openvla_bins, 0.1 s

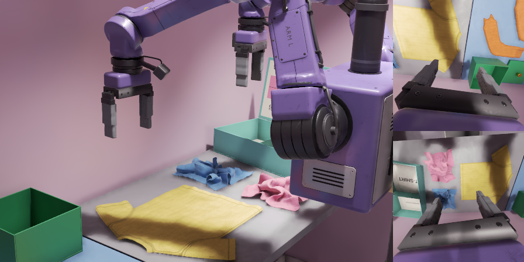R 135 -133 1430, -2 96 29, -48 24 -84, 82. L -148 -9 1220, -2 96 29, -66 20 -73, 92. Base. Camera 625, 2 -96 -29

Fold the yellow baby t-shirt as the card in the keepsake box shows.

121 133 133 128 115 124 217 123 129 137 128 141 132 233 128 128 128
